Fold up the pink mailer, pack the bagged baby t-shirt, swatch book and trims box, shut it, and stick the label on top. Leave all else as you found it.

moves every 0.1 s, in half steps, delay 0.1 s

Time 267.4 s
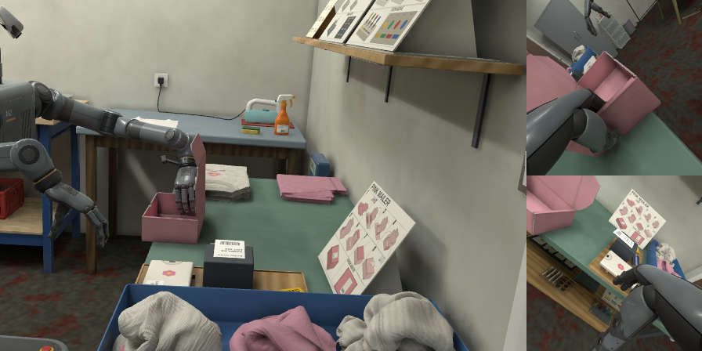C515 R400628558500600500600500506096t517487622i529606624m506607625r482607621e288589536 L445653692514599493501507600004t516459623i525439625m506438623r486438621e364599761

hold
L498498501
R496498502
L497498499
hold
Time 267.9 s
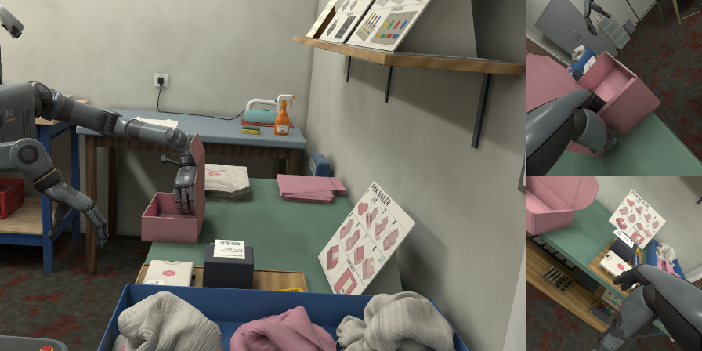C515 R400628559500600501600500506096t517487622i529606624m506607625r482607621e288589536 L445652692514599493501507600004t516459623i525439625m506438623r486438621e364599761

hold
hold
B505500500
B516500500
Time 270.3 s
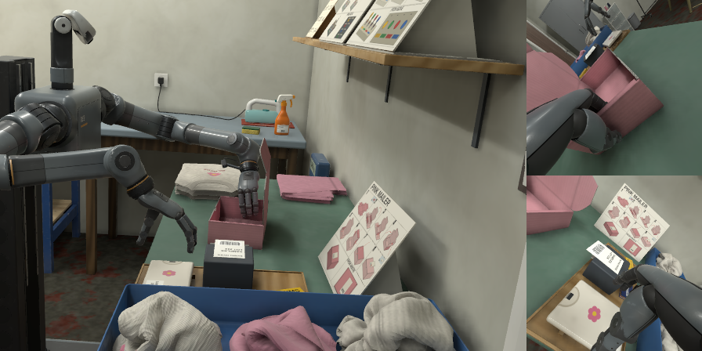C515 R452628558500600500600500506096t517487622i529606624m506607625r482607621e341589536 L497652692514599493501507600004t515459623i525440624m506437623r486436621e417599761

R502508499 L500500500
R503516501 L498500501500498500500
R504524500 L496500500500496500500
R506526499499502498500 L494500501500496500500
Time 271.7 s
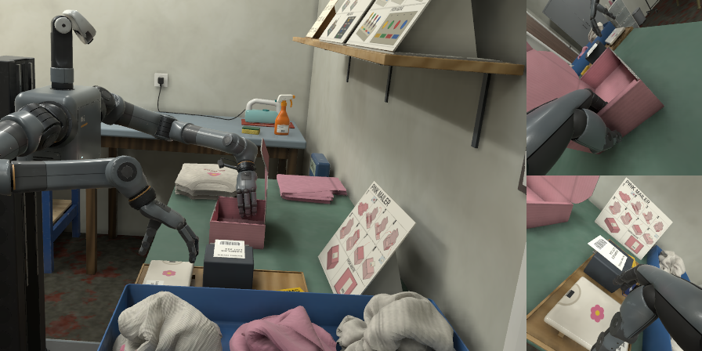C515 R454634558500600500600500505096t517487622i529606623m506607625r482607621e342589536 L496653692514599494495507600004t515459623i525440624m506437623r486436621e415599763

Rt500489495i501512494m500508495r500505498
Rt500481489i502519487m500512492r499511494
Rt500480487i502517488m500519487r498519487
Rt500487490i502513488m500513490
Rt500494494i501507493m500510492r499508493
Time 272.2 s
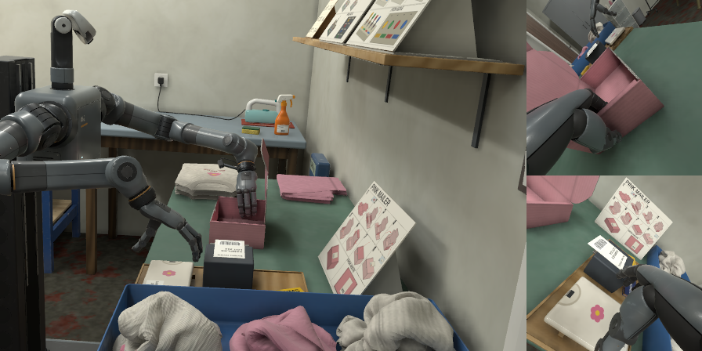C515 R454634558500600500600500505096t517469612i531623613m506621616r481619614e342589536 L496653692514599494495507600004t515459623i525440624m506437623r486436621e415599763

Rm500505495r499506494
hold
R500502500t500502501i500496503m500497503r500497503
R500508500t500506506i499490508m500490508r501489509
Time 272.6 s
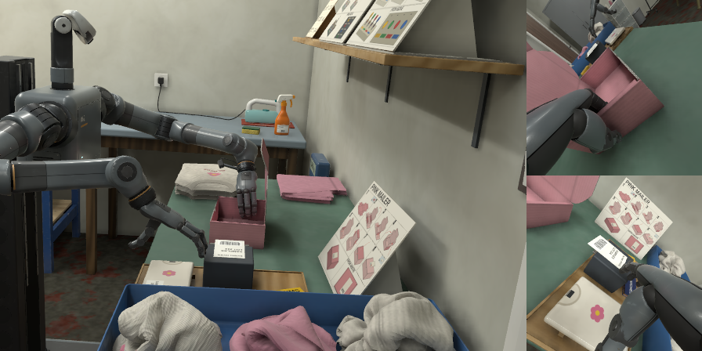C515 R454634558500600500600500505096t517464606i532630606m506631608r480629605e342589536 L496653692514599494495507600004t515459623i525440624m506437623r486436621e415599763

R500514500t500512510i499488510m500488510r501488509
R500520500t500511508i499489509m500489509r501495504
R500526500t500504503i499494504m500495504r500496503
R500528500t500501500i500496502m500496502r500496503
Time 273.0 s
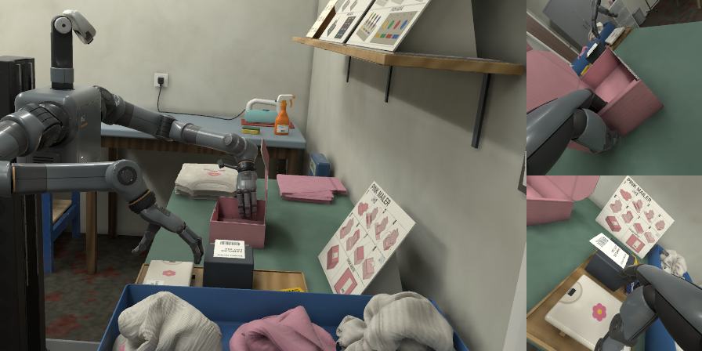C515 R454637558500600500600500505096t517472614i531620615m506620617r481619613e342590536 L496653692514599494495507600004t515459623i525440624m506437623r486436621e415599763

R500530500
R500534500t500501500
R498536501
R498532501t500501500e504500500
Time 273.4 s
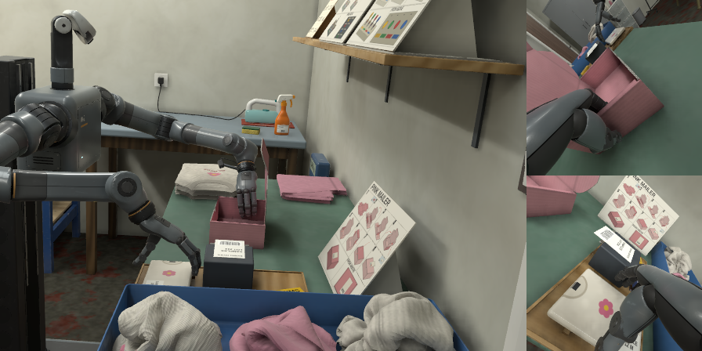C515 R454644558500600500600500505096t517475616i530614618m506615620r481615617e342592536 L496653692514599494495507600004t515459623i525440624m506437623r486436621e415599763

R500526500t500501500e504502500
R500516500t500502501i500497501m500499500e503504501
Rt500506503i500495502m500498501
Rt500507503i500495502m500497501 Lt507474488
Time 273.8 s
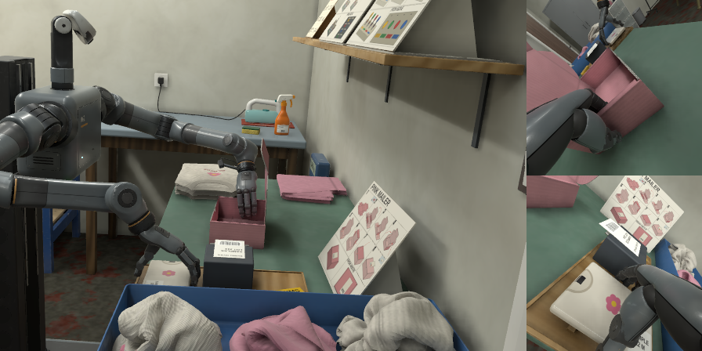C515 R454650558500600500600500505096t517478617i530614619m506615620r481615617e342592536 L496653692514599494495507600004t515459623i525440624m506437623r486436621e415599763

Rt500507503i500496502
Rt500507502
Rt500497499i501505498m500499501r500497502
Rm500497502r501495503
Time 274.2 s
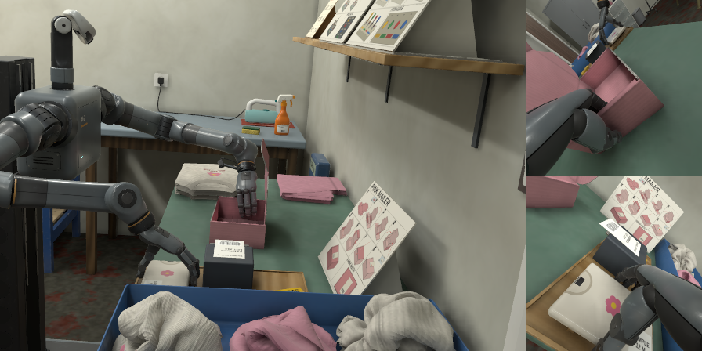C515 R454650558500600500600500505096t517484620i530610621m506612621r481615617e342592536 L496653692514599494495507600004t516459623i525440624m506437623r486436621e415599763

Rm500497502r501495503
Rt500499499m500496502r501495503
Rm500496502r501495502
Rr501494501
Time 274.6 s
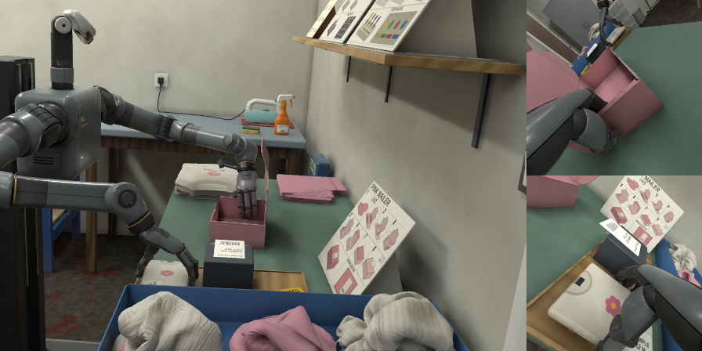C515 R454650558500600500600500505096t517481619i530614619m506609623r482609620e342592536 L496653692514599494495507600004t516459623i525440624m506437623r486436621e415599763

Rm500496501r500495500
Rt500499500m500494500r500501500
hold
Rt500503501i500498501m500500501r500499500
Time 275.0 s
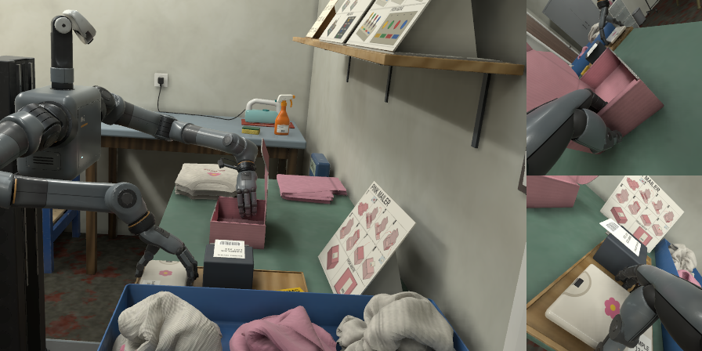C515 R454650558500600500600500505096t517479618i530615619m506604624r482606621e342592536 L496653692514599494495507600004t516459623i525440624m506437623r486436621e415599763

Rt500508503i500496502r500499500
Rt500511503i500495502m500498500r500499500
Rt499508502i500496501m500495500r500498501
Ri500496501m500493500r500496501
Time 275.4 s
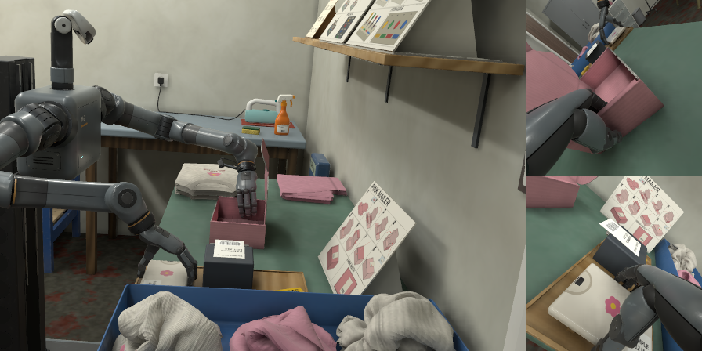C515 R454650558500600500600500505096t518486620i530610621m506607624r482606621e342592536 L496653692514599494495507600004t516459623i525440624m506437623r486436621e415599763

hold
Rm500493501
hold
R500496500r500497501 Lt504480492i499514495m500504499r500502499
R500484500 Lt501493498i500505499m500501500r500501500
R500466500 Lt500501500i500499500m500499500r500499500
R500436500t499502501 L498496501t500501500i500499500r500499500
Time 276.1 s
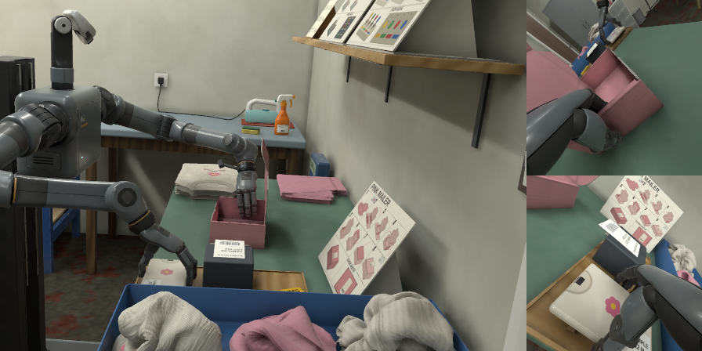C515 R454648558500600500600500505096t517487620i529607621m506604625r482604622e342592536 L496653692514599494495507600005t516460623i525440625m506437624r486436621e415599763

R503412505 L497490499501500502500t500501500i500498500m500498500r500498500
R508416523t499503501 L492468497504504507500t501501500i500498500m500497500r500497500
R515436542498502501500i500499501r500499500 L486444499505506513500t501507499i501495499m500494500r499494500
R527462567m500495501 L483428502504500516500t501516500i501489500m500488501r499490500
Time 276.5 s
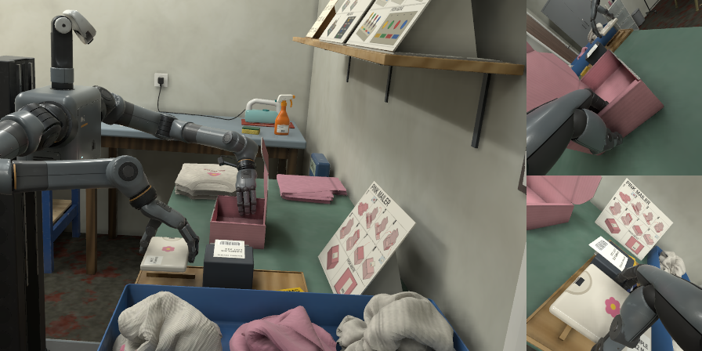C515 R455633560500600500600500505096t517487621i529607621m506603625r482603622e343588535 L495649691511599495497505600010t516462624i525437625m506435624r486434621e416597763

R533484589e571450485 L482428505500494518500t500518500i501488500m500487501r499490500
R532496591t499503501r500498500e576434489 L487442514491484514500i501493500m500492500r499494500
R531498588502500499500m500495500e578416497 L493456522484476508500i500498500m500498500r500499500
R526498575502502499500e570414504 L493468522483474507500m500502500r500502500
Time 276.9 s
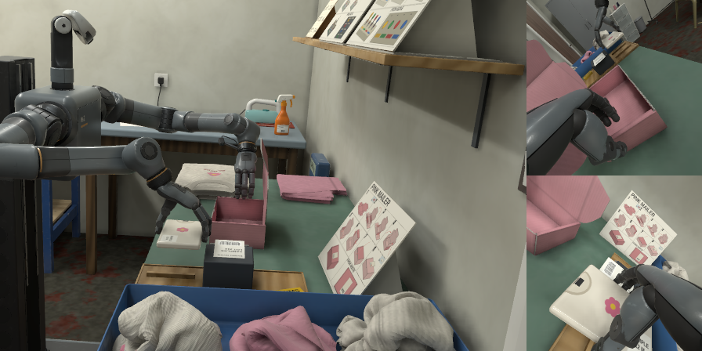C515 R461628578499600499600501504096t517487621i529606622m506603625r482603622e357577533 L491635693500600494491506599040t516479624i526425624m506422624r485423621e416592765

R519498553t500504501i500499500r500498500e552464504 L496478518485476506500m500504500
R516500543502502499500i500499501m500495500 L497484515488478504500
R516502543r500497501 L497484511488480504500t501500500
R516502543 L498484513488482502500
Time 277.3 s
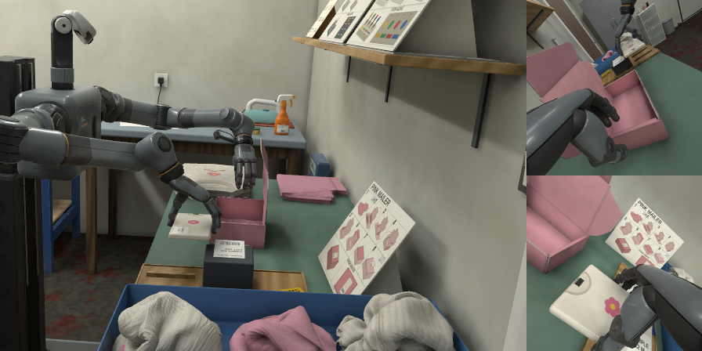C515 R465627591499600500600501503096t517488621i529606622m506602625r482602621e370571533 L490629697499599483472516595040t516481623i526425625m506425624r485425621e409591771

R523500560t499504501i500498500m500494500 L495478521483474502500e463488529
R531498588501502497500r500498500 L494470531476462506500e448478539
R534500604i500499500 L493464533474456507500
R538502607t499508503i500497502m500491500 L495462530473454505500
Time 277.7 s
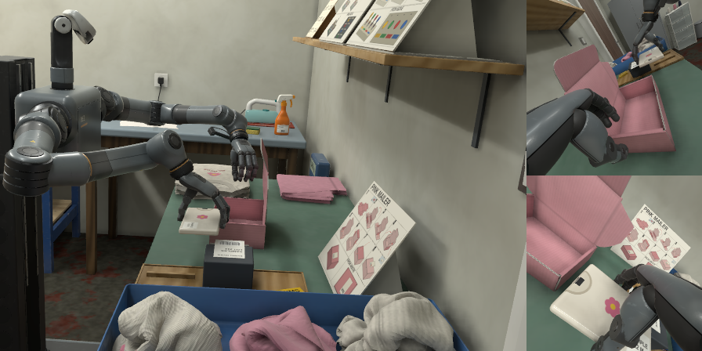C515 R470628602499600500600501502096t517488621i529604623m506601625r483601622e384588537 L489625699501596472456525586040t517481624i526425625m506425624r485425621e401588778

R537502605500500500500r500498500 L502458521477452503500
R535504606500502500500 L510454511482450500500
R533504598m500493501r500498500 L517452502487452500500
R531504590 L518452495488454499500
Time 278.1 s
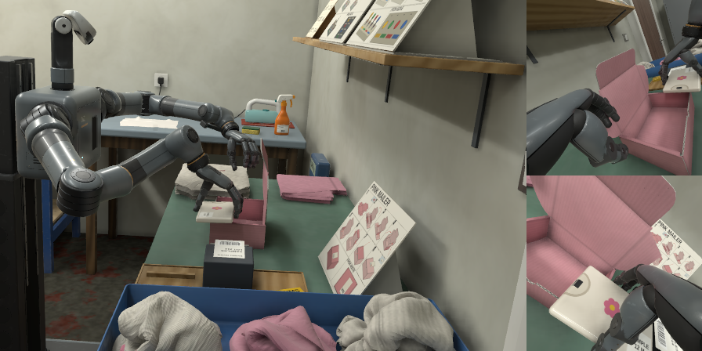C515 R479628628500600500600500501096t517486622i529603624m506600624r483600621e407600552 L490614705513589457425538555040t517481624i526425625m506425624r485425621e389579784

R530504586r500498500 L517452489489456497500
R532504591501502497500e557502578 L519450490489452497500e505570493
R532504591e554496580 L524446494487448498500
R527504576 L527446499487446498500
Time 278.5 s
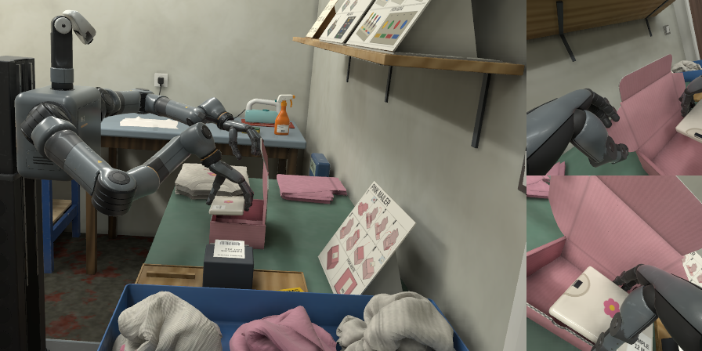C515 R486629649500600500600500500096t517487622i529603624m506599625r483600621e421603569 L495603703529586458412542524040t517481624i526425625m506425624r485425621e388582784

R519502553t500509503r499497501 L525450496489452497500
R509500525 L517460493494464497500
L509476495496478497500
Rr499499500 L504488498497490499500
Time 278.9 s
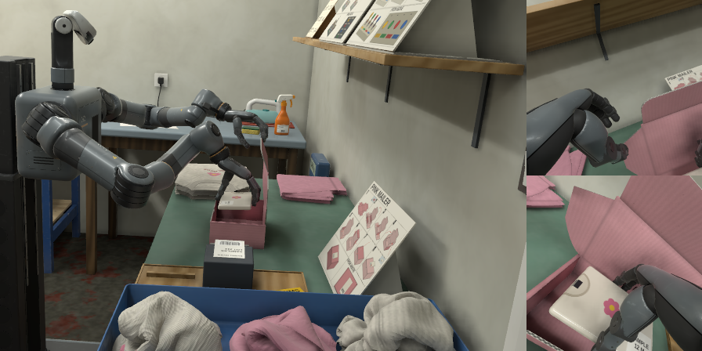C515 R490630661500600500600500500096t517487622i529602624m506599625r483599621e427603580 L500594703543582463410544492040t517481624i526425625m506425624r485425621e396593779

R500498500
hold
hold
R502512499r499498500
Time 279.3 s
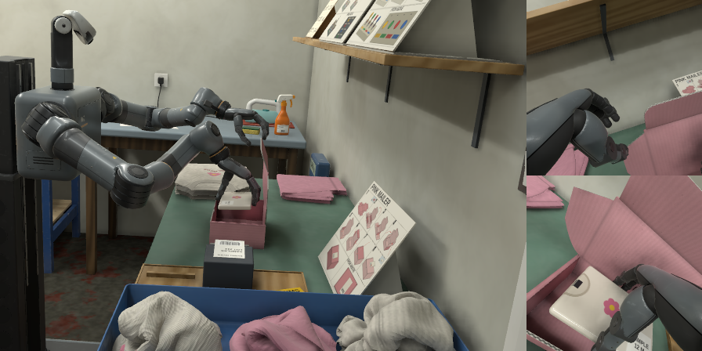C515 R490630661500600500600500500096t517487622i529603624m506599625r483599621e427603580 L501592703546581465411544485040t517481624i526425625m506425624r485425621e398594778

R502528499
R503546501500498500500
R504560500498496501500i500498501r499498501
R506566499i500498501r499497501
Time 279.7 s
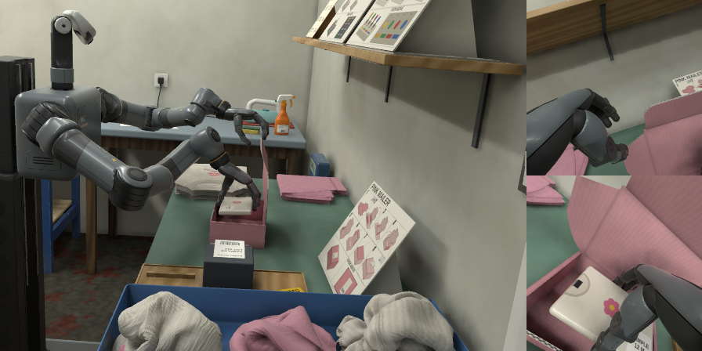C515 R491636661500600500600500500096t517487622i529602624m506599625r483599621e426605580 L501592703546582465411544485040t517481624i526425625m506425624r485425621e398594778

R505564502i500497501r499498500e491516500
R503552501i500496501r499499500
R502540499
R500526500r499498500
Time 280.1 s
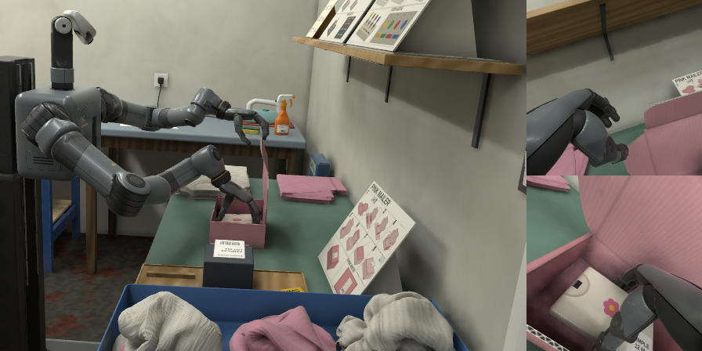C515 R492650661500600499600500501096t517487622i529603625m506599625r483599621e424609581 L501592703546582465411544485040t517481624i526425625m506425624r485425621e398594778

R499518498
hold
hold
Ri500498501r499498501
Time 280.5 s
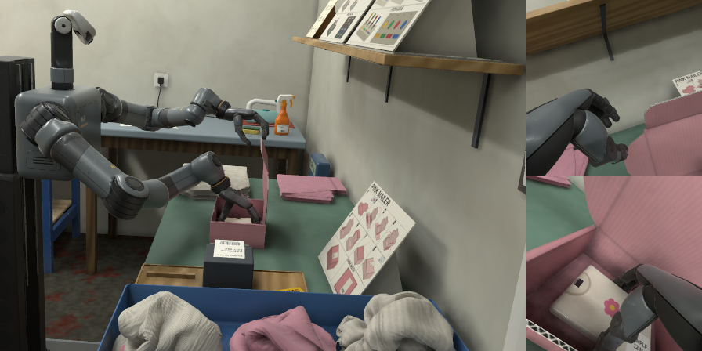C515 R492653661500600500600500501096t517487622i529602625m506599625r483599621e423610581 L501592703546582465411544485040t517481624i526425625m506425624r485425621e398594778

hold
R500500500r499498500
Ri500496501m500495500r499500500
Rt501509503r499500500
Ri500497501r499499500
Ri501499501r499499500
R500500500r499499500
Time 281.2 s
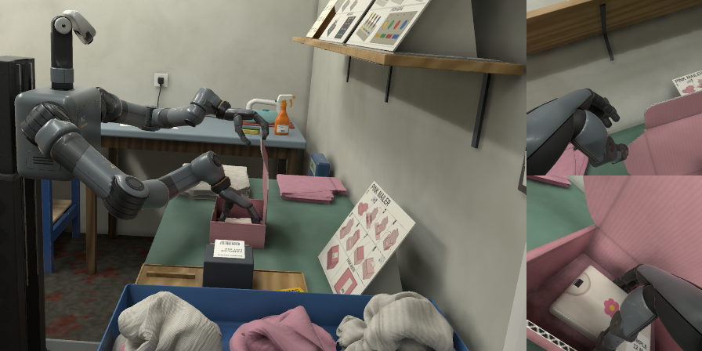C515 R492653661500600500600500501096t517487622i529602625m506598625r483599621e423610581 L501592703546582465411544485040t517481624i526425625m506425624r485425621e398594778

Ri500496501r499499500
Rt500509503i500496501r499499500
Ri500497501m500496500
Rt500504501i501500500m500498500
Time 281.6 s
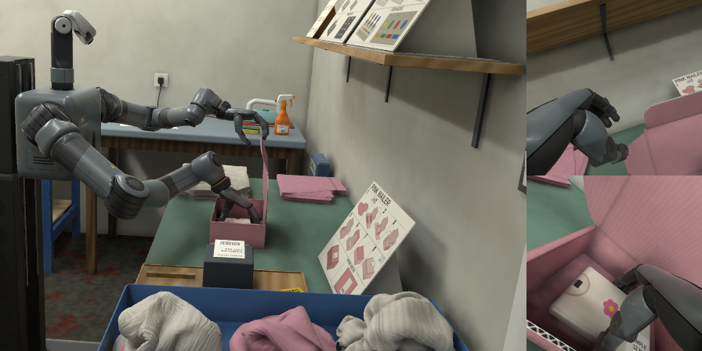C515 R492653661500600500600500501096t517486621i529601625m506597625r483598621e423610581 L501592703546582465411544485040t517481624i526425625m506425624r485425621e398594778

Rt500501500i500502499m500501500r500501500
Rt500499500i500503499m500501500
Rt500499500i500503499m500502500r500502500
Rt500499499i500504498m500503500r500503500
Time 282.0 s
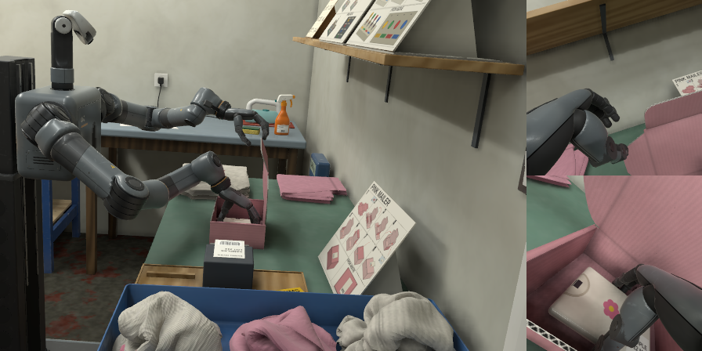C515 R492653661500600500600500501096t517484621i529602625m506599625r483599621e423610581 L501592703546582465411544485040t517481624i526425625m506425624r485425621e398594778

Rt500497499i501505498m500504500r500504500
Rt500494496i501506497m500511497r499511497
Ri501508496
Rt500498498i501508496
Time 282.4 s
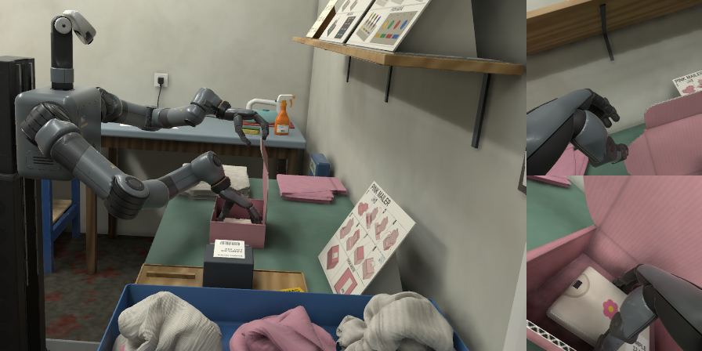C515 R492653661500600500600500501096t517479618i529605624m506607624r482608620e423610581 L501592703546582465411544485040t517481624i526425625m506425624r485425621e398594778

Ri501505497m500503499
Rt500492496i500496501m500501500r500497502
Rt500495497r500497501
Rt500498499i500495502m500498501r501491502
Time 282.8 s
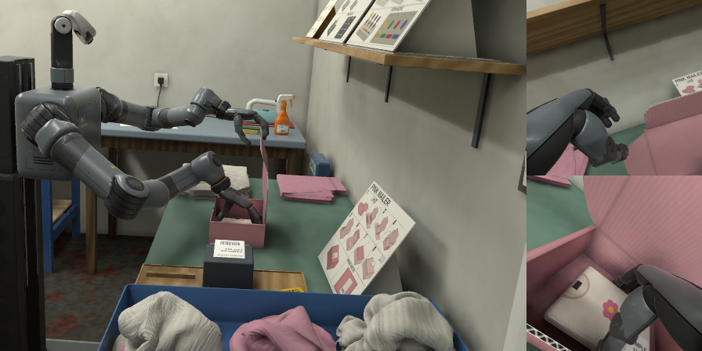C515 R492653661500600500600500501096t517478618i529604624m506609623r482610620e423610581 L501592703546582465411544485040t517481624i526425625m506425624r485425621e398594778

Rt500500501i500497501m500498501r501491501
R499490498t500505503i500497501m500497502r501492501
R497472499t500507503i500497501m500497501
R496446500t500510502i499490500m500491500r501494500
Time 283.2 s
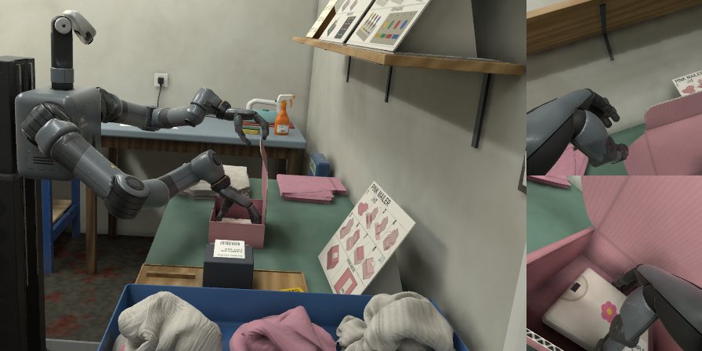C515 R492651661500600500600500501096t517479619i528600625m506606625r483599621e423610581 L501592703546582465411544485040t517481624i526425625m506425624r485425621e398594778

R493420499t500503501i501507497m500504498r499510499
R491418500t500498499i501514495m500509497r499514498
R489436501i502515496e512474496
R491462500m500504499
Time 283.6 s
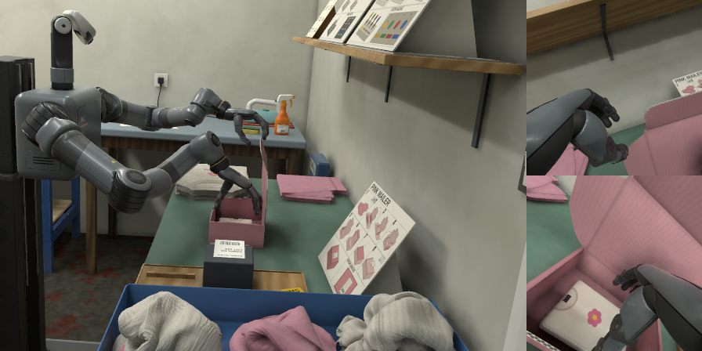C515 R490636661500600500600500501096t517484620i529607622m506610623r482609620e425606580 L501592703546582465411544485040t517481624i526425625m506425624r485425621e398594778

R497486499i500502499
R500498500
hold
hold
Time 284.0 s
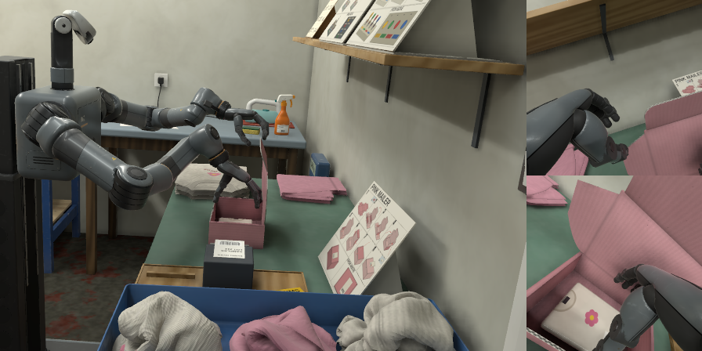C515 R490632661500600500600500501096t517483619i530611621m506612622r482611619e426604580 L501592703546582465411544485040t517481624i526425625m506425624r485425621e398594778

hold
R496500484t500497498i500503498m500503498r500504498
R491500466500498500500t500491496i501508495m500508495r499507495
R485498438500496500500r499507495
R479496414502496499500t500495498
